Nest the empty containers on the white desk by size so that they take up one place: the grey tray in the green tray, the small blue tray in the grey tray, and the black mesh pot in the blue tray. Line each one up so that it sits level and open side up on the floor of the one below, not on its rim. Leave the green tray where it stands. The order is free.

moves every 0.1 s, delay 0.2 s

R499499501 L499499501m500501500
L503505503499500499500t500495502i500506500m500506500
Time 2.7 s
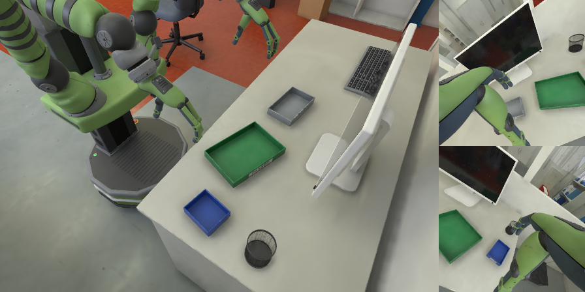C552 R471626366500600500583500444118t515472641i523610644m506610644e363549415 L528623453500600500417500556118t515527641i523390644m506390644e454551546

L509514507498501497500t500489502i500512500m500512500
L518528513496502494500t500489501i500512500m500512500
L526540518494503492500t500492503i500512500m500512500
L532549522493504491500t500489500i500512500m500512500
L534553523493504490500t500486501i500512500m500512500
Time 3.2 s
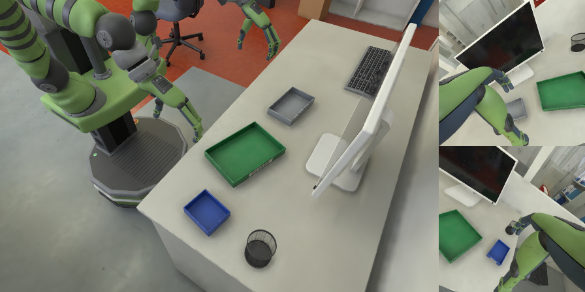C552 R471626366500600500583500444118t515472641i523610644m506610644e363549415 L533630455505600497418506558097t515516644i523404644m506404644e455551547

L530547521494504491500t500490499i500512500m500512500
L521534516495503493500i500512500m500512500
L513522511496502496500i500512500m500512500
L509516508497501497500t500495499i500512500m500512500
R499499500 L509515507498501497500t500494501i500512500m500512500
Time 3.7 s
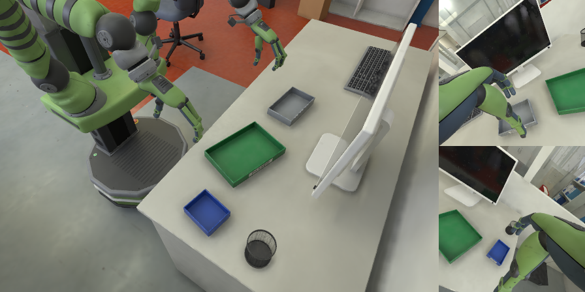C552 R471626366500600500583500444118t515472641i523610644m506610644e363549415 L545647462515598488423519560064t515504645i523425644m506425644e459553546

L508514506498501497500t500489501i500511500m500511500
L507516506498501498500t500489501i500505500m500505500
L508516506498501498500t500488501i500503500m500503500
L514523510497502496500t500488501
L522530515495503493500t500498500i500502499
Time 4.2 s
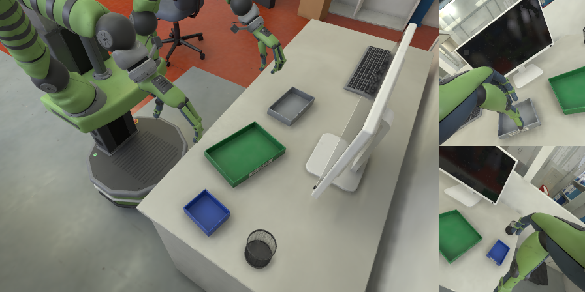C552 R471626366500600500583500444118t515472641i523610644m506610644e363549415 L549654464518597485424523561036t515489646i523438644m506438644e458553539

L529539520494503491500t500492501i499507498m500504499
L533546523493502490500t500496500i500500501m500501500
L534552524493502491500i500498501m500499500
L533557523494502492500t500498500i500499500m500499500
L529555520495502494500i500499500m500499500
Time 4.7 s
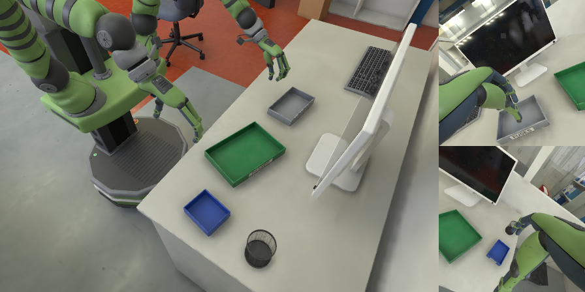C552 R471626366500600500583500444118t515472641i523610644m506610644e363549415 L560670470526594477429535562025t515480647i523441644m506440644e464559517

L523549515
L515536510498501497500
L507520506
L502508503499500499500
hold
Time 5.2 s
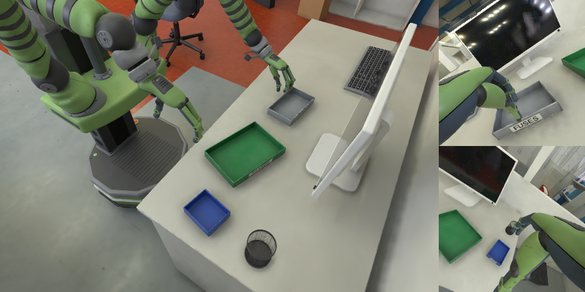C552 R471626366500600500583500444118t515472641i523610644m506610644e363549415 L569687476531591472433542561024t515479647i523440644m506439644e479573509

hold
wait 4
L499498500e499501496
hold
hold
L499498501
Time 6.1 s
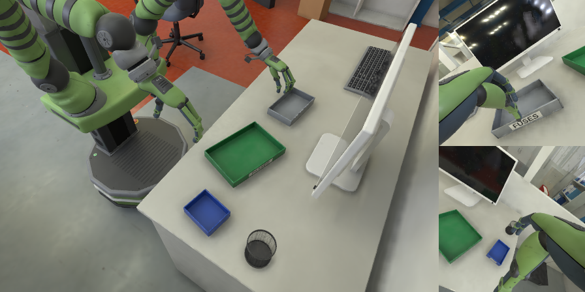C552 R471626366500600500583500444118t515472641i523610644m506610644e363549415 L569688476531591471433542561024t515479647i523440644m506439644e479574508

hold
hold
L499507501
L500516501
L500525501
L500527501
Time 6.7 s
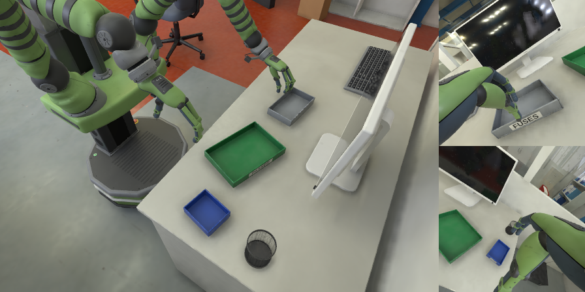C552 R471626366500600500583500444118t515472641i523610644m506610644e363549415 L569689476531591471433542561024t515479647i523440644m506439644e480575507

L499524500
L499519500
L499511500
hold
L500501501
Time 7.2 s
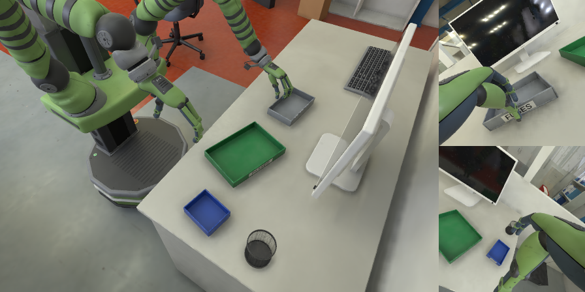C552 R471626366500600500583500444118t515472641i523610644m506610644e363549415 L569698476531591471433542561024t515479647i523440644m506439644e485581504

hold
hold
hold
Lt499497499i500505500m500505500
hold
Lt500496500i500506500m500505500
